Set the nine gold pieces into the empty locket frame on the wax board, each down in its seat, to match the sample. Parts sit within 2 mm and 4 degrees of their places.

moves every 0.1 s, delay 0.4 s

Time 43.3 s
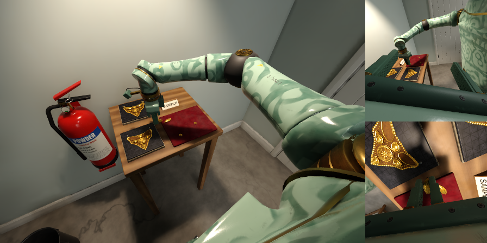C546 R468612357500600500480500598015e539543340 L413537250581507558551541424110e395591181

R476507483501502500500e478510489
R486505490
R495503496
R499500499500500501500
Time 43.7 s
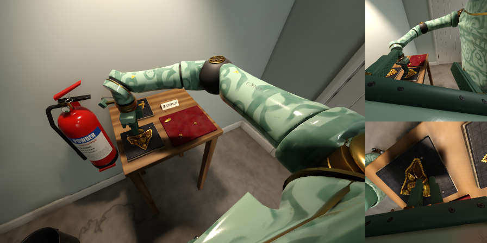C546 R450614344500600499485501599015e522545335 L413537250581507558551541424110e395591181

hold
hold
R501503500
R502507500
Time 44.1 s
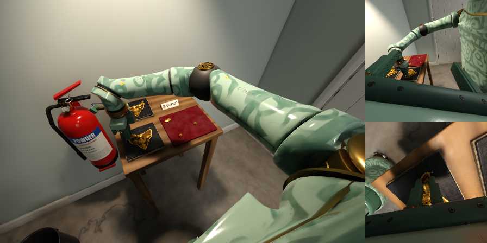C546 R445616341500600500487500599015e515548331 L413537249581507558551541424110e395590181

R502507500
R501505500
hold
hold
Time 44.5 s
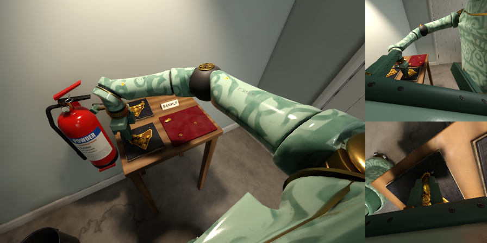C546 R445617341500600500487500599015e516548332 L413537249581507558551541424110e395590181

hold
R500500500500500500510
R500500500500500500503
R500496500
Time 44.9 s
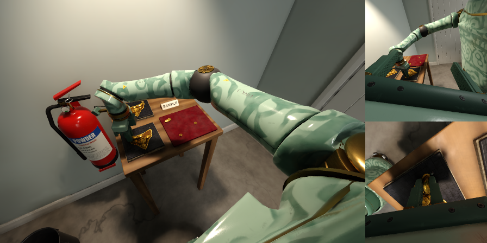C546 R445619341500600500487500599015e516549331 L413537249581507558551541424110e395590181

R501490500
R506486500500503501500
R516485501500507503500
R530487504500511506500
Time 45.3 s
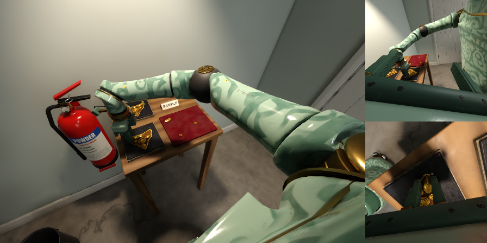C546 R445619341500600500487500599018e516549331 L413537249581507558551541424110e395590181

R543490505500515509500
R550494505500518510500
R552496506500519509500
R553499507501519509500
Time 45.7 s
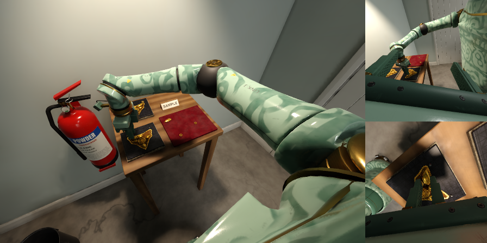C546 R450613341497600500494499600018e520547334 L413537249581507558551541424110e395590181

R552502507502519509500
R551504506502518509500
R547505506502517508500
R539507505502514507500
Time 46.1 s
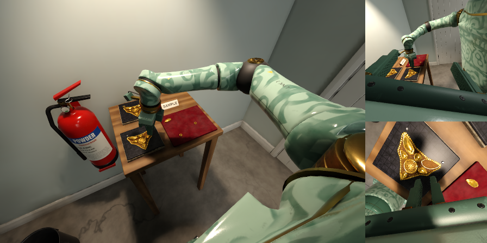C546 R470611344483598504519499598018e548548340 L413537249581507558551541424110e395591181

R528508504502511505500
R516506502502506502500
hold
R501500500500501500500
